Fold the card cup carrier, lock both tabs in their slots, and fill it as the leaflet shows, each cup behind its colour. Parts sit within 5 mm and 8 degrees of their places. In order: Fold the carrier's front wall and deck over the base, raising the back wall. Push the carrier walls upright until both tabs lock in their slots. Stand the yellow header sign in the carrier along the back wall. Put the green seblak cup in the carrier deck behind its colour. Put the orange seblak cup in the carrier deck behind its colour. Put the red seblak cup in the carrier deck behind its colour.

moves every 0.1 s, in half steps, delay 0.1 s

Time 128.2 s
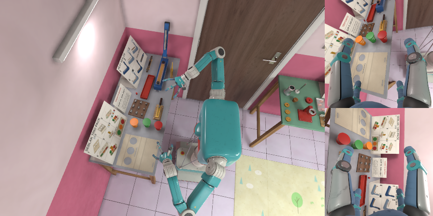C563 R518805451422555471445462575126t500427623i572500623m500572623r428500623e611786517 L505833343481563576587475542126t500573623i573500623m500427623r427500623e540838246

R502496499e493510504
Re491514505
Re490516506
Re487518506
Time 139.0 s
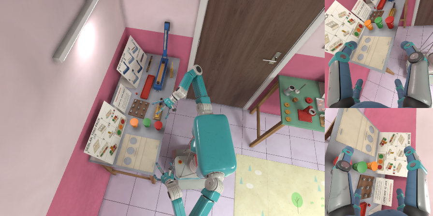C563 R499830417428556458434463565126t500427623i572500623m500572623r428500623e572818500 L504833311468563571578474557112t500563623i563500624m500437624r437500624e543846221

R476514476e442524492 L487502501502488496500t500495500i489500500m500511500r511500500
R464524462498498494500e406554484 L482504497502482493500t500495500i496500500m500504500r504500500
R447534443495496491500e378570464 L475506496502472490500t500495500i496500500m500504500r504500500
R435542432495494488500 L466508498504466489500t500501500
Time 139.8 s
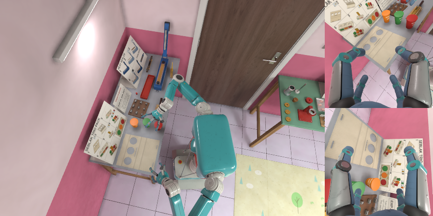C563 R480843398437561452427474563126t500427623i572500623m500572623r428500623e535836486 L494836310454565561552464578085t500553624i546500623m500454623r454500623e541843222

R434542431494496490500 L466508498504468489500
R436542431495494488500 L468508497505468488500
R436542431496494490500 L468508497505466488500
R435542432495496491500 L468508497504466489500
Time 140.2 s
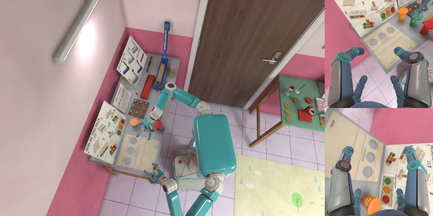C563 R463854380444564447423484561126t500427623i572500623m500572623r428500623e521844471 L485839309446568549524457587085t500550624i549500623m500451623r451500623e537841225

R434542431494496490500 L468508497504466489500
R435542432494496490500 L468508497504468489500
R435540432495496491500 L468508497504468489500
R435542432495496491500 L477506499503476492500
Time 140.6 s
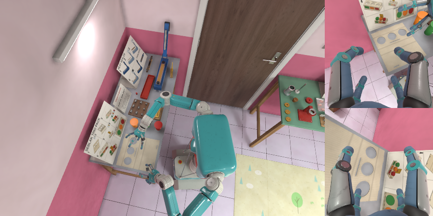C563 R448864365452566442419492559126t500427623i572500623m500572623r428500623e512849454 L477842308441572537497453588086t500550624i550500623m500450623r450500623e531840230

R435540432495496491500 L492500499500488497500
R452530449496496493500 L500496500
R479512479
hold
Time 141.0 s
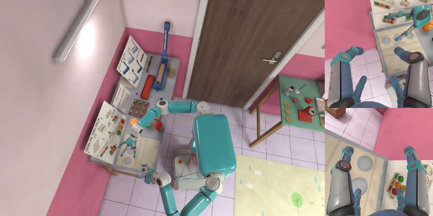C563 R435873351459567439417500556126t500427623i572500623m500572623r428500623e508851434 L474843307440574530485453587086t500550624i550500623m500450623r450500623e529839232

hold
hold
hold
hold
R504494502 L504496499
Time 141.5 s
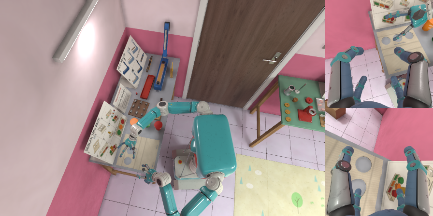C563 R434874351459567438417500556126t500427623i572500623m500572623r428500623e507851434 L474843307440574530485453587086t500550624i550500623m500450623r450500623e529839232

hold
L503496500
hold
hold
R500526503e503508503
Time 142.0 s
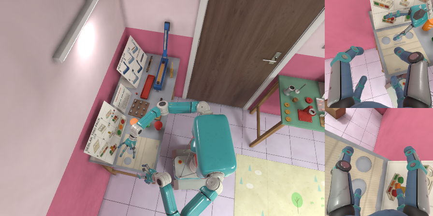C563 R435873351458567438417500556126t500427623i572500623m500572623r428500623e507851434 L474843307440574530485453587086t500550624i550500623m500450623r450500623e529839232

R498552504
R501554504
R507540499
R520526496
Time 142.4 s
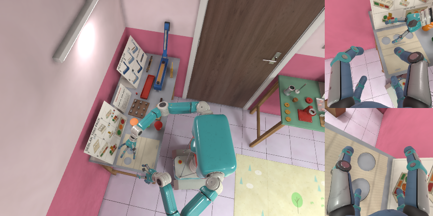C563 R434883352458567439417500556126t500427623i572500623m500572623r428500623e509855434 L474843307440574530485453587086t500550624i550500623m500450623r450500623e529839232

R532518493
R542508493500502500500
R555506489
R560504487r493500498
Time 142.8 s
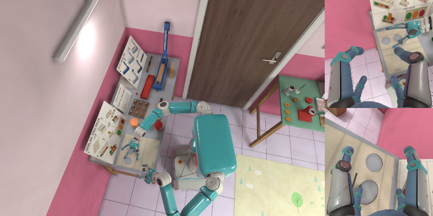C563 R441886350458567439418499557126t500427623i572500623m500572623r433500625e510858437 L474842307440574530486453587086t500550624i550500623m500450623r450500623e529839232

R562502488r492500497
R560502490r490500496
R556502488r489500496e508512515
R536502492r489500495e504506510
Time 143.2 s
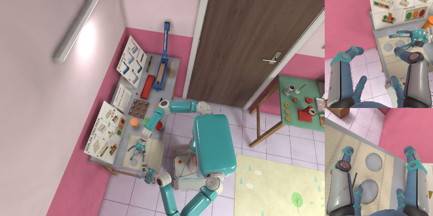C563 R453886348458567439417499556126t500427623i572500623m500572623r433500625e512861441 L474843307440574530486453587086t500550624i550500623m500450623r450500623e529839232

R514502498r488500495
R506504500r488500494
Rr487500494
Rr486500494
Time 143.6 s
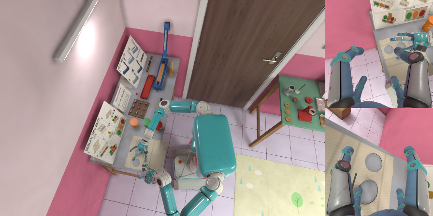C563 R456886347458567439417499556126t500427623i572500623m500572623r432500625e512862443 L474843307440574530485453587086t500550624i550500623m500450623r450500623e529839232

Rr485500494
R503502500t500504500i496500500m500496500r496500497
R501488502t500512500i488500500m500488500r507500498
R498472501t500512500r508500498
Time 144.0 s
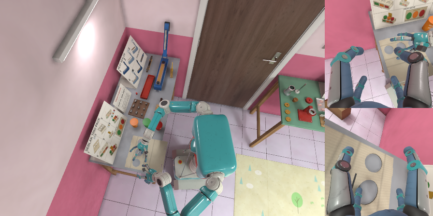C563 R456886347458567439417500556126t500430623i570500624m500570624r431500624e512862442 L474842307440574530486453587086t500550624i550500623m500450623r450500623e529839232

R501470502500498503500t500510499i489500499m500489499r511500499
R512486505503496503500t500507500i490500500m500490500r512500500
R531496510507492508500t500506500i489500500m500489500r513500500
R549500516512488514500t500505500i488500500m500488500r513500500
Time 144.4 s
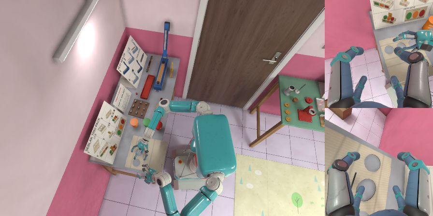C563 R458882348458567439416498555100t500443623i556500623m500556623r444500623e512860443 L474842307440574530486453587086t500550624i550500623m500450623r450500623e529839232

R564502521517484517500t500505500i490500500m500490500r505500500
R574502523520480520500t500506500i496500500m500496500r505500500e509490537
R578504525521478521500t500508500i497500500m500497500r503500500e510488539
R578504525521478521500t500499500i495500499m500495499r506500500e511490533
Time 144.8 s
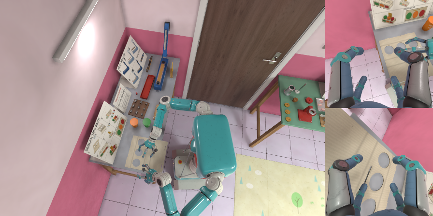C563 R472883352457570443412479542084t500449623i546500623m500546623r452500623e514859450 L474842307440574530486453587086t500550624i550500623m500450623r450500623e529839232

R579506526521480521500t500508500i481500497m500481497r519500498e510492529
R579508526521480521500t500503500i499500500m500499500r501500500
R574510523519480518500i504500501m500504501
R564508518517482517500i509500501m500509501 L501496502
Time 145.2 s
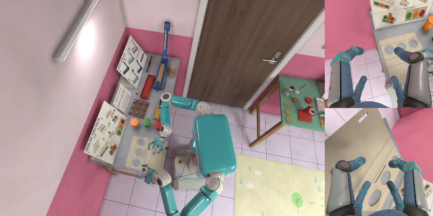C563 R489885358454571447411460523069t500455623i537500622m500537622r462500623e516857457 L474843307440574530486453587086t500550624i550500623m500450623r450500623e529839232

R547510514513488512500 L500496506500500497500
R532512509509492508500 L496496511499498496500
R515516505 L493498519499496496500
R506520500 L490498528498496494500
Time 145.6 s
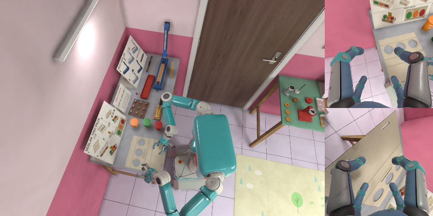C563 R498888360452572450414451511076t500455623i544500623m500544623r456500623e517858459 L473842309441575529484453587086t500550624i550500623m500450623r450500623e527838234

R502524499 L486498536498494491500
R502522499 L483496541498492489500
R501516502 L480496547497492487500
R501510502501500502500 L478496551495490488500
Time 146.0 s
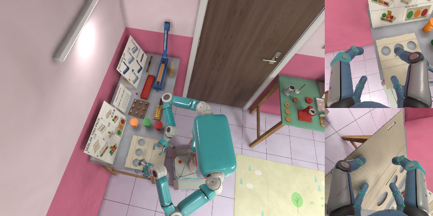C563 R498893360452572449414451511076t500455623i544500623m500544623r456500623e519861459 L470842317446580525476456587086t500550624i550500623m500450623r450500623e521836242

R503510500504500510500r498500501e500506497 L477498552497490487500
R507508499504500520500 L477498552497490487500
R507508499507500529500r496500501 L475498554497490487500
R507508499507500532500r496500501 L475498554497490487500
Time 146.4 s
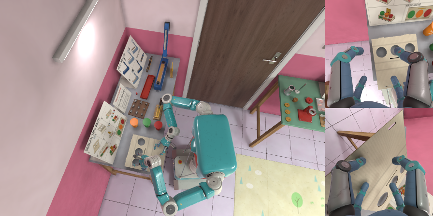C563 R499893360445568451419442510075t500456623i544500623m500544623r458500622e519862458 L465843328453586519465462586086t500550624i550500623m500450623r450500623e513832256

R507508499508500533500r495500501 L477498552497490487500
R507508499508500533500t500498500 L477498550497492487500
R506508498506500534500r494500501e504524480 L479500548497492487500
R504506499506502534500t500497500e503522482 L482500543496492490500
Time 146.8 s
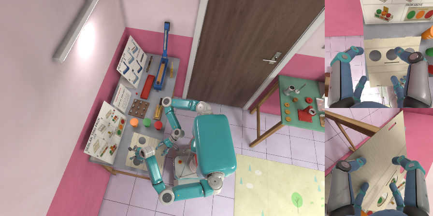C563 R501893360432557454434425506075t500457623i544500623m500545623r458500623e519868454 L461843338460590514457468584086t500550624i550500623m500450623r450500623e509827272

R504506499508502536500r493500501 L484498536498494491500
R504506499509500535500 L487496528499496493500
R503506500508500533500r493500501 L493498519499496496500
R501506502505502530500t500497501r493500501 L495498512
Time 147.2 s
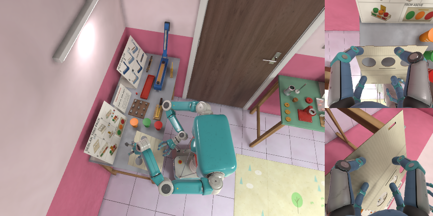C563 R503894359418539457457410500076t500456623i544500623m500545623r457500623e520873450 L457843347466594510450473582086t500550624i550500623m500450623r450500623e508823283

R498504501503502519500r493500501
Rr492500501 L498498501500500500500
hold
R493502501501500502500r491500500
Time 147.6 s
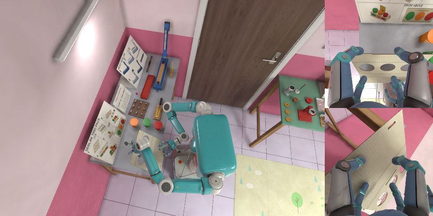C563 R504894359415531458466406499076t500455623i544500623m500545623r457500624e521876448 L456843348467594509449474582086t500550624i550500623m500450623r450500623e508823286

hold
hold
Rr491500500
Rt500498500 L498498501
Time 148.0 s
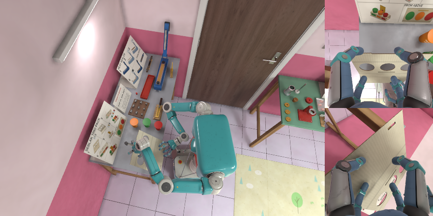C563 R504894359415531458467406498076t500455623i544500623m500545623r456500623e521876448 L457843348467594509449474582086t500550624i550500623m500450623r450500623e508823286

hold
Rr491500500
hold
Rr490500500
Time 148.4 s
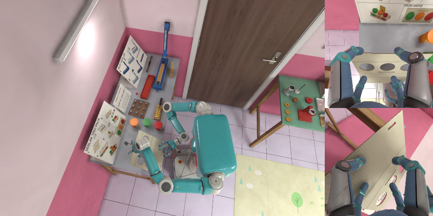C563 R504894359415531458467406498076t500456623i544500623m500545623r456500623e521876448 L456843348467594509449474582086t500550624i550500623m500450623r450500623e508823286

L500516500499500496500t500495500i495500500m500505500r505500500
L498546501498500489500
L496560501497500487500
R493502504t500497500 L494554502498500491500t500496500i495500500m500505500r505500500
